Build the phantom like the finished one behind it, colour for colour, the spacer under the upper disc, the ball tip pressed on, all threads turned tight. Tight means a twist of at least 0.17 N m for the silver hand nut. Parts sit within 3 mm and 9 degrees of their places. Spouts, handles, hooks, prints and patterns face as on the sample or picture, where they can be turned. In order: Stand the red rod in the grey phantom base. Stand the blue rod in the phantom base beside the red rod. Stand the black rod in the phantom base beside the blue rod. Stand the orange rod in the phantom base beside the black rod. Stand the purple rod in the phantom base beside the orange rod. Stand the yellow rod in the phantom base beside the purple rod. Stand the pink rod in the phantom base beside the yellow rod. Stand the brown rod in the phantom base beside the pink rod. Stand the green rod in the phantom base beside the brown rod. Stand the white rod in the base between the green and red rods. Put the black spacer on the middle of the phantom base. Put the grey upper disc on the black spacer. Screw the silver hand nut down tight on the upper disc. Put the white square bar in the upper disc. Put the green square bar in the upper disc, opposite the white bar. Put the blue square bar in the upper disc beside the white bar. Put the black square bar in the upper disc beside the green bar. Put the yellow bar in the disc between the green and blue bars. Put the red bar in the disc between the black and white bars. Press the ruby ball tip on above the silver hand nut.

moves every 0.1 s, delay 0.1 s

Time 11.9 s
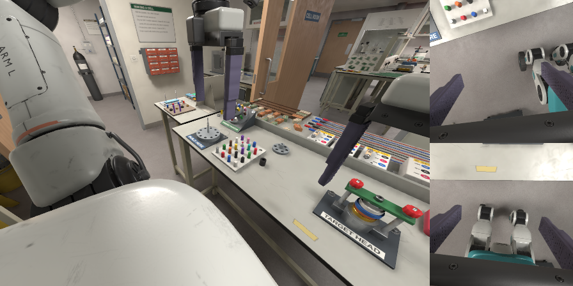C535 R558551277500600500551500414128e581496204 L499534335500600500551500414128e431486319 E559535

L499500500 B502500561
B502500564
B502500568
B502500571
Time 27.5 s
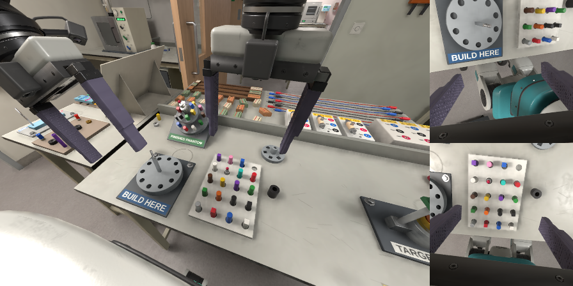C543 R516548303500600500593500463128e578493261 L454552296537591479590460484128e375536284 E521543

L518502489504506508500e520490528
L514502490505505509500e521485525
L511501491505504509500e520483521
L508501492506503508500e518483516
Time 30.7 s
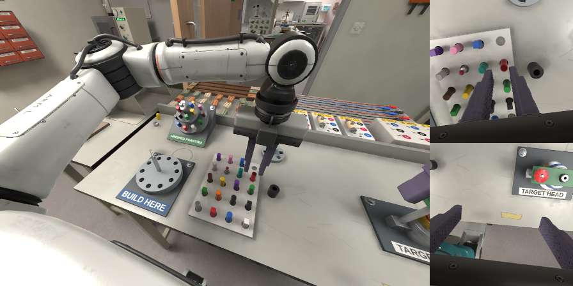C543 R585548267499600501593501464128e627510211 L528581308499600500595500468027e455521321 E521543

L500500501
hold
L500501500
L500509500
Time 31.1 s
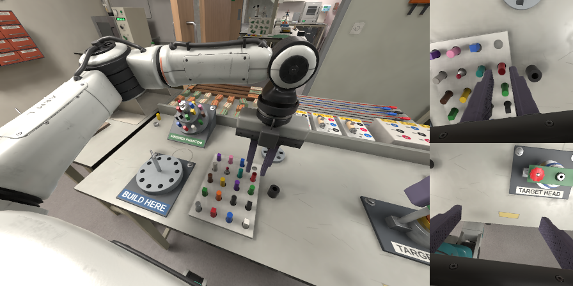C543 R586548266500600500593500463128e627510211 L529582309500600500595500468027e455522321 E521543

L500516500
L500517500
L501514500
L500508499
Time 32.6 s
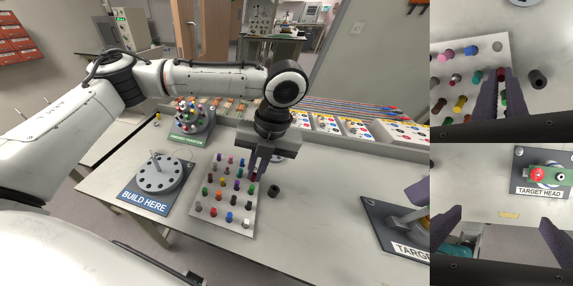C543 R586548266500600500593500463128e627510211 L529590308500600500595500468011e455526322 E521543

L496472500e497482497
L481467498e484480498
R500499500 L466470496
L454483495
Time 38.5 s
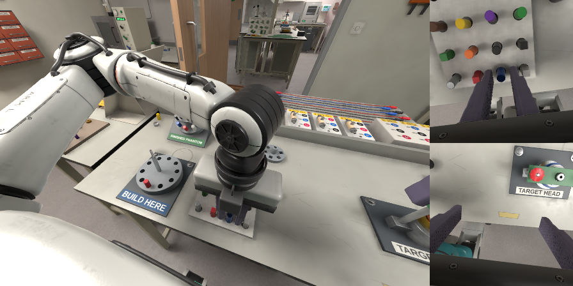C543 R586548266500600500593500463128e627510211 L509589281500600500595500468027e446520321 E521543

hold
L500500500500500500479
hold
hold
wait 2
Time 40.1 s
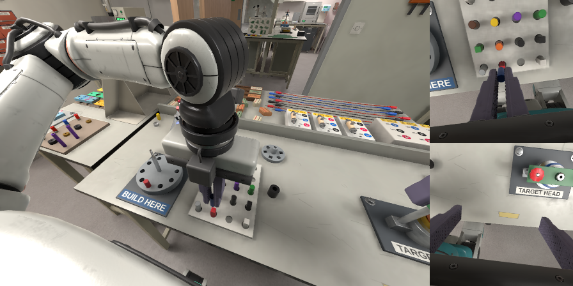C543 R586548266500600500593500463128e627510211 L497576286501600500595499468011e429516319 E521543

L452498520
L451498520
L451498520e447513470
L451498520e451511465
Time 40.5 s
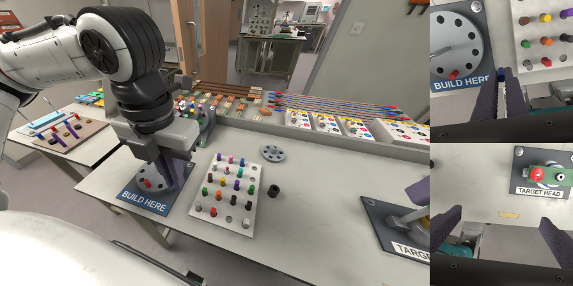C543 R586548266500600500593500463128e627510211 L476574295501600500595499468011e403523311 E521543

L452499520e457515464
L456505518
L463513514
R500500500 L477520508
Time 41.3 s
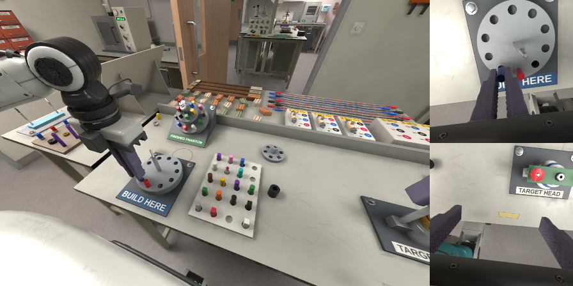C543 R586548266500600500593500463128e627510211 L449582305500600500595500468011e378533288 E521543

hold
L500501501
L500503501
L500504500
L501505500
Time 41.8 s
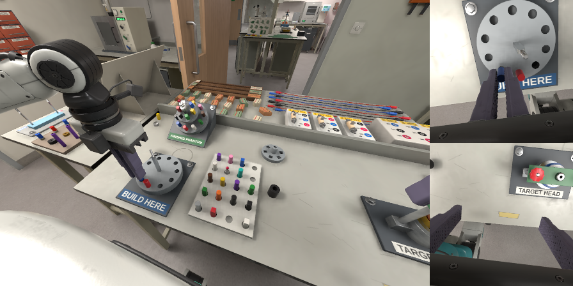C543 R586548266500600500593500463128e627510211 L449583306500600500595500468011e378533288 E521543

L501505500
L500505500
L499505500
L500505500
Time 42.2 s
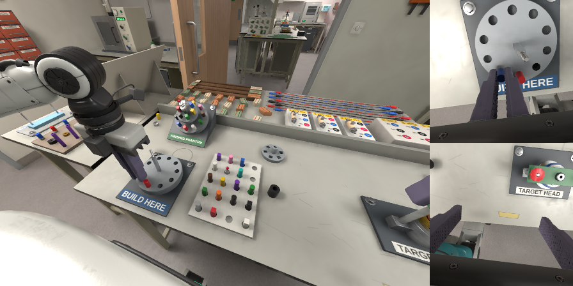C543 R586548266500600500593500463128e627510211 L449585306500600500595500468011e378534288 E521543

L500503500500500500510
L500501500500500500509
hold
hold
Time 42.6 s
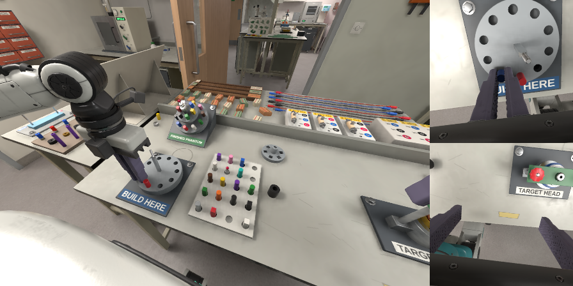C543 R586548266500600500593500463128e627510211 L449586306500600500595500468011e377534288 E521543

hold
hold
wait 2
L500487500
L501474500
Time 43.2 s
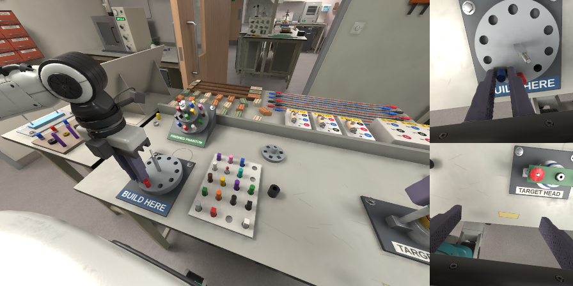C543 R586548266500600500593500463128e627510211 L449586306500600500595500468020e377534288 E521543

L508464498
L517463495500500500507
L531479491e527480529
L544499488
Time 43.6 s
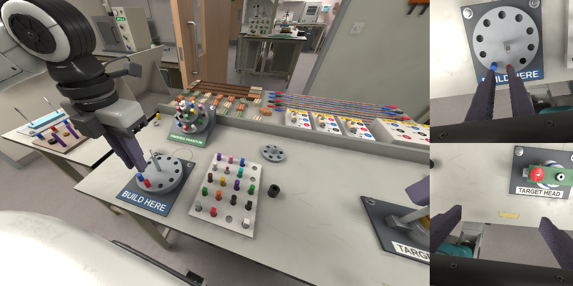C543 R586548266500600500593500463128e627510211 L454571304501600500595500468020e382530294 E521543

L549508488
L550509489
L551508490
L551508489
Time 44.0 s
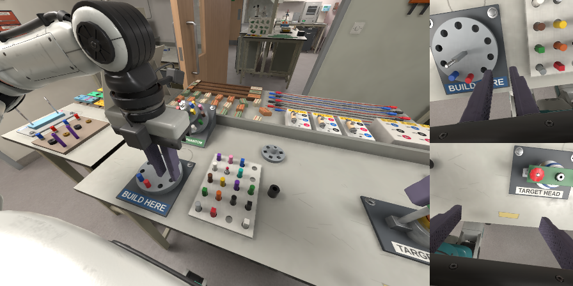C543 R586548266500600500593500463128e627510211 L476574299500600500595500468027e401523310 E521543

L551509489
L551509490
L550509490e553493510
L547509490
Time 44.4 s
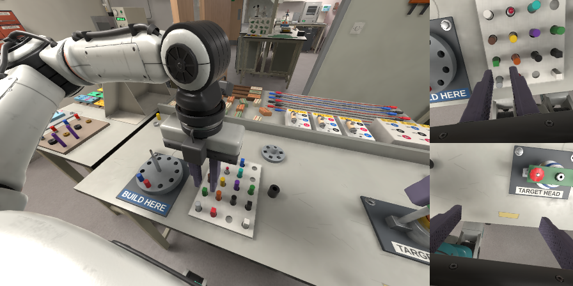C543 R586548266500600500593500463128e627510211 L498578294499600500595501468027e426520320 E521543

L536510492
L524510496
L512507498
hold
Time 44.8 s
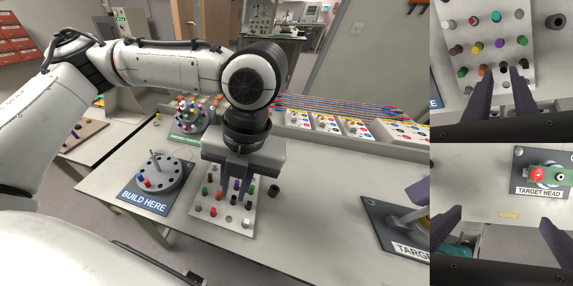C543 R586548266500600500593500463128e627510211 L512582291500600500595500468027e443519321 E521543

hold
hold
L501508501
L501516501
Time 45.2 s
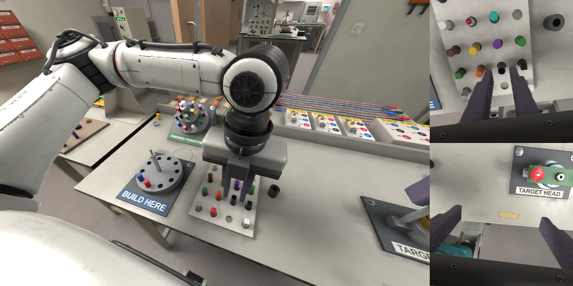C543 R586548266500600500593500463128e627510211 L512582291500600500595500468027e444519321 E521543

L500518501
L500514500
L500507500
hold
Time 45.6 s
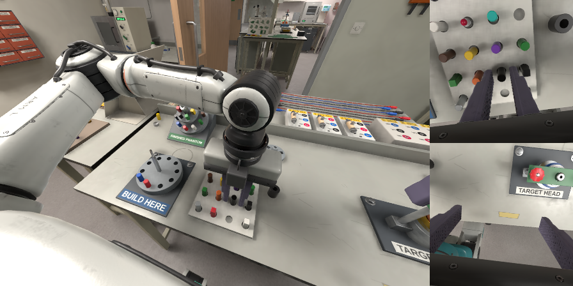C543 R586548266500600500593500463128e627510211 L513589291500600500595500468027e444523322 E521543

hold
L500500500500500500479
hold
hold
hold
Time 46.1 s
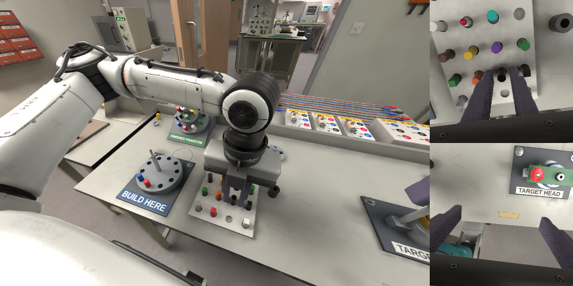C543 R586548266500600500593500463128e627510211 L513589291500600500595500468017e444523322 E521543

hold
hold
L500488500
L497476501
L487469504
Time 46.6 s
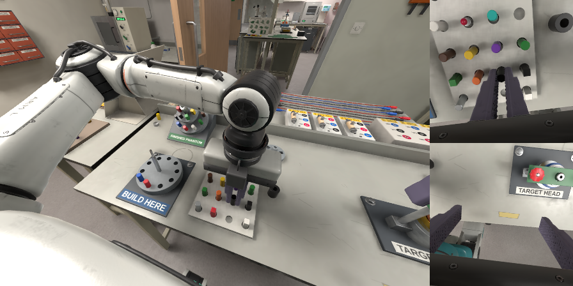C543 R586548266500600500593500463128e627510211 L513587291500600500595500468011e444522322 E521543

L476468507
L464478509
L456491511
L453498513e449504489
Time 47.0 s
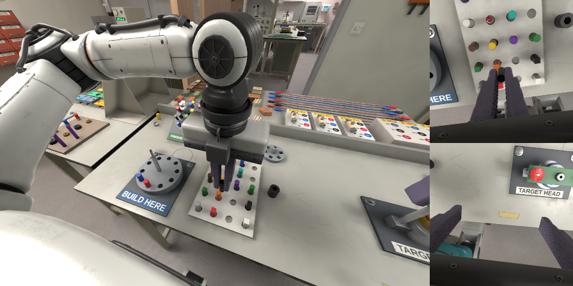C543 R586548266500600500593500463128e627510211 L502575294501600500595499468011e432518320 E521543

L452500513
L452500512
L453501512
L453501512
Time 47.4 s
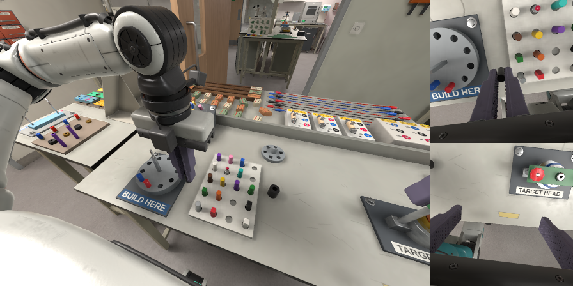C543 R586548266500600500593500463128e627510211 L481574300501600500595499468011e408522314 E521543

L453500513
L453500514
L454501515
L460506519
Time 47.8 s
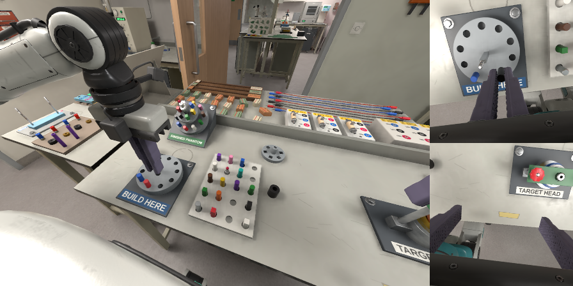C543 R586548266500600500593500463128e627510211 L460575305501600500595499468011e388529300 E521543

L469511521
L483516515
L494518507
L499512502
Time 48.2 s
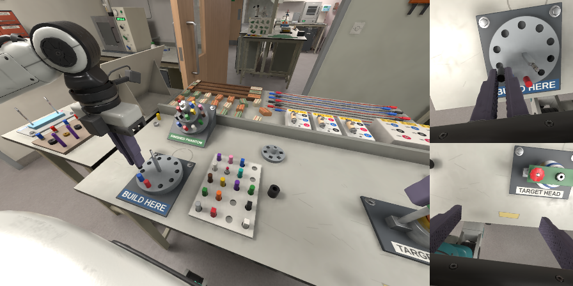C543 R586548266500600500593500463128e627510211 L447579313501600499595499468011e379533289 E521543

hold
hold
hold
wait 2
L501502500
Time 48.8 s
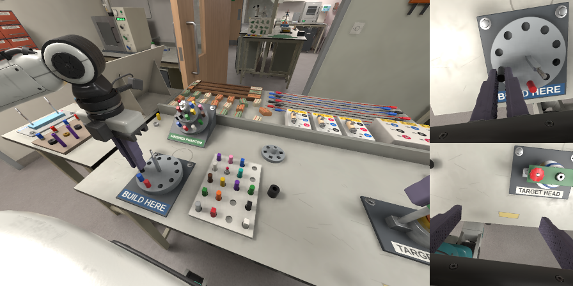C543 R586548266500600500593500463128e627510211 L446582313500600500595500468011e378534289 E521543

L501504500
L500505499
L500505500
L500506500
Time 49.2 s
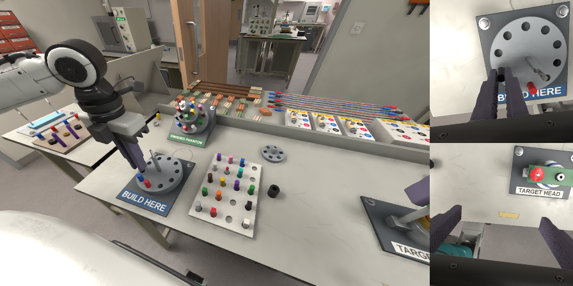C543 R586548266500600500593500463128e627510211 L447584313500600500595500468011e378534289 E521543

L500506500
L500505500
L500504500500500500510
L500503500
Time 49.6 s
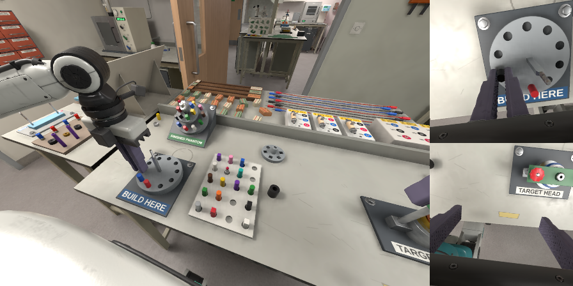C543 R586548266500600500593500463128e627510211 L447586313500600500595500468011e378535288 E521543

hold
hold
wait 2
L500486500
L503473497
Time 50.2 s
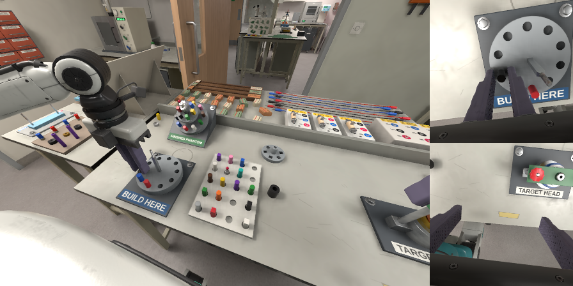C543 R586548266500600500593500463128e627510211 L447587313500600500595500468021e377535288 E521543

L512471489
L523477481500500501506e517485521
L537490480
L547501483
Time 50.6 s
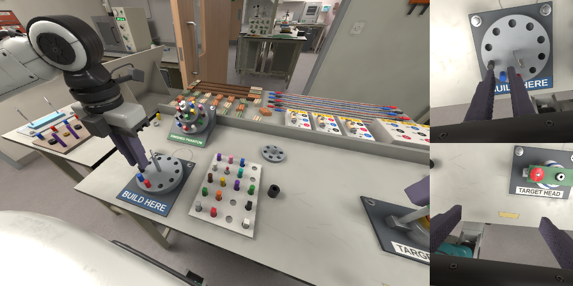C543 R586548266500600500593500463128e627510211 L452575309500600500595500468021e382531294 E521543

L551506485
L552506486
L553506486
L553507487e553488525
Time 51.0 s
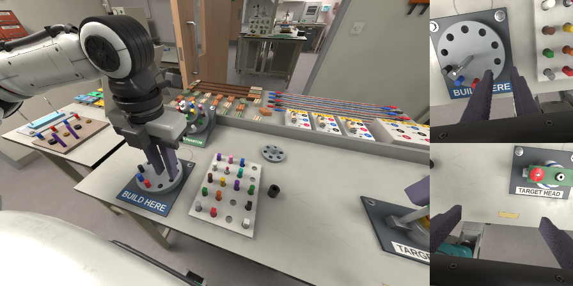C543 R586548266500600500593500463128e627510211 L474577302499600500595501468027e402525311 E521543

L552507487e555489519
L550507488
L539508491
L526509494
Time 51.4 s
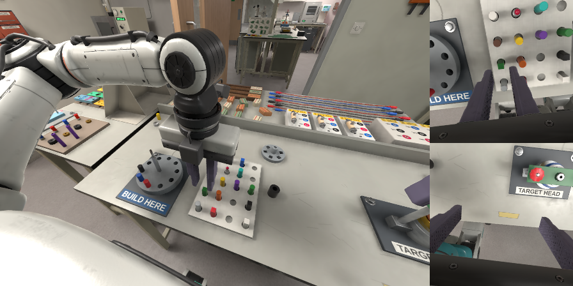C543 R586548266500600500593500463128e627510211 L496579296498600500595501468027e427520320 E521543

L513506497
hold
hold
hold
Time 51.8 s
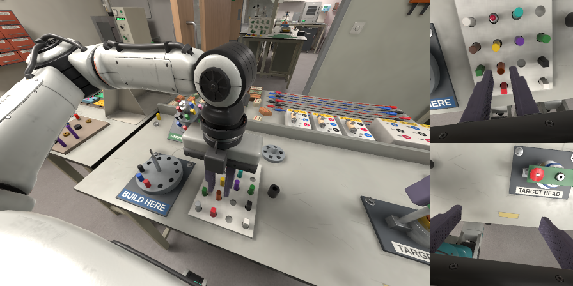C543 R586548266500600500593500463128e627510211 L503582294499600500595501468027e434521321 E521543

L500509500
L500517501500500499500
L500518501
L500514500
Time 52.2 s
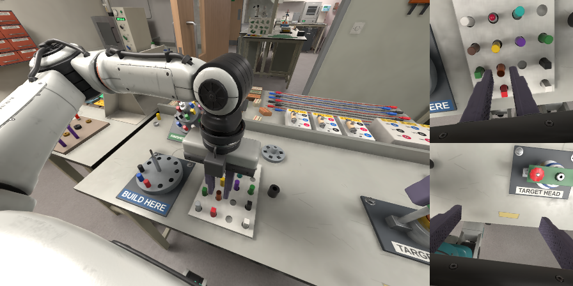C543 R586548266500600500593500463128e627510211 L503586294500600500595500468027e434523322 E521543

L500508500
hold
hold
L500499500500500500479
hold
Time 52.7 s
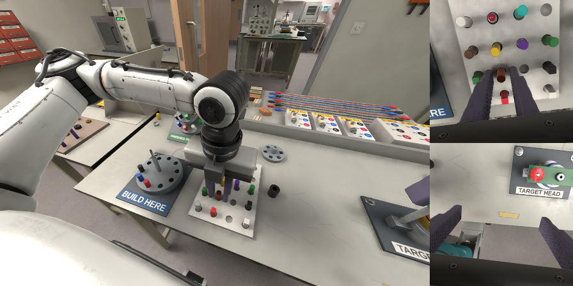C543 R586548266500600500593500463128e627510211 L503590294500600500595500468027e433525322 E521543

hold
hold
hold
hold
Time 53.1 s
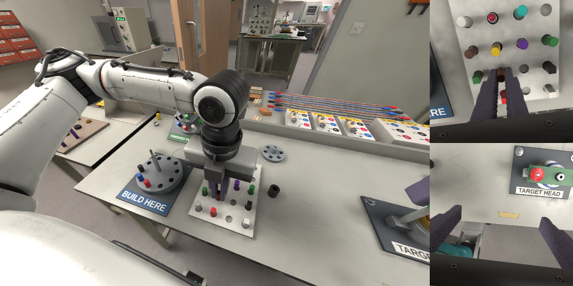C543 R586548266500600500593500463128e627510211 L503589294500600500595500468011e433525322 E521543

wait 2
L499489501
L497477503
L488473510
L478474519
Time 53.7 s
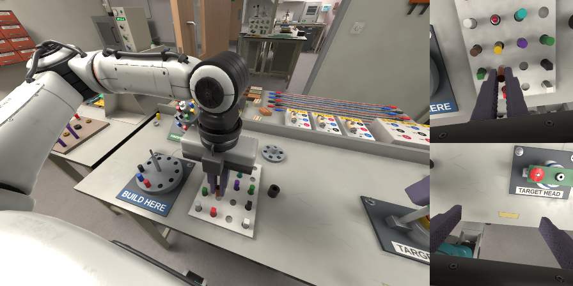C543 R586548266500600500593500463128e627510211 L502583296500600500595500468011e432523322 E521543

L471484526
L466495530
L464501532
L464502531e462506485
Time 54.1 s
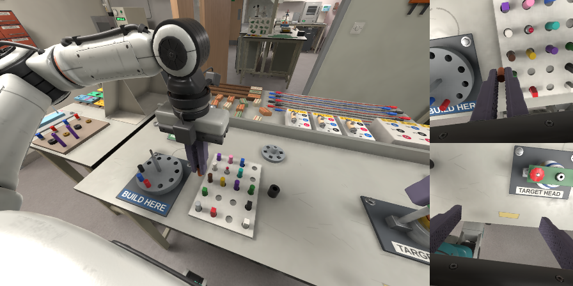C543 R586548266500600500593500463128e627510211 L489577307501600500595499468011e417523318 E521543

L463502529
L461501526
L457502519
L455502511
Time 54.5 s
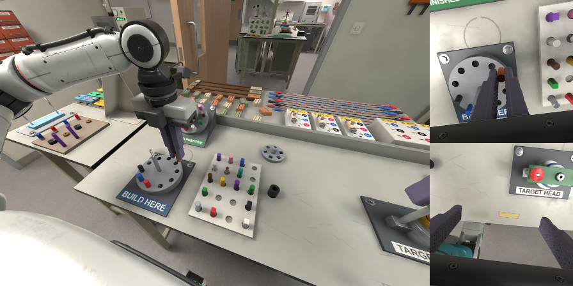C543 R586548266500600500593500463128e627510211 L472578320501600500595499468011e401527310 E521543

L454503504
L457505499
L469509498
L482511499
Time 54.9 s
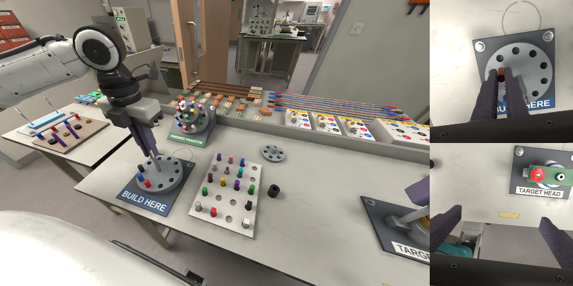C543 R586548266500600500593500463128e627510211 L452580321501600500595499468011e385532297 E521543

L492507500
hold
L500500500
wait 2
L500502500
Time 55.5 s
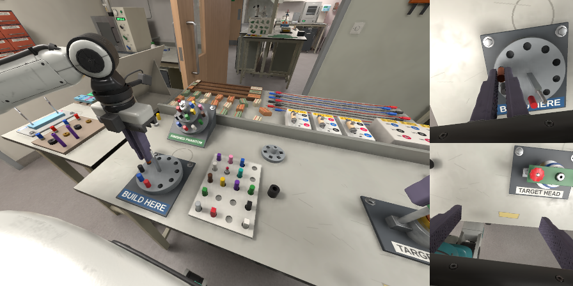C543 R586548266500600500593500463128e627510211 L449582321500600500595500468011e381533293 E521543

L500504500
L500505500
L500505500
L500505500
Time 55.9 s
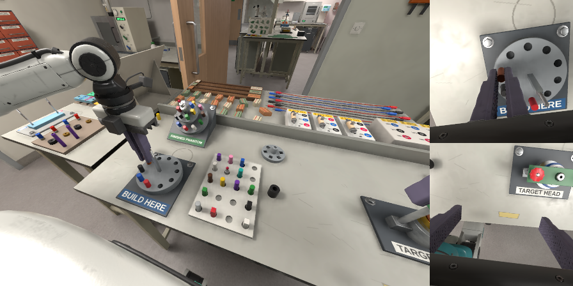C543 R586548266500600500593500463128e627510211 L449584321500600500595500468011e381533293 E521543

L500505500
L500505500
L500505500500500500510
hold
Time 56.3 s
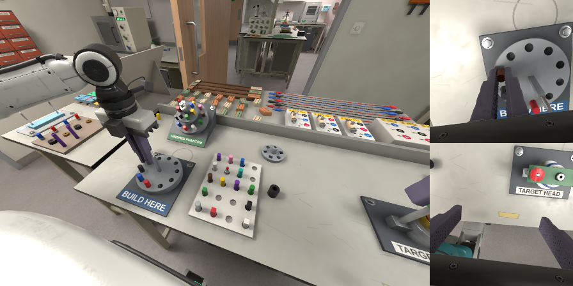C543 R586548266500600500593500463128e627510211 L449586321500600500595500468011e381534293 E521543

hold
hold
hold
hold
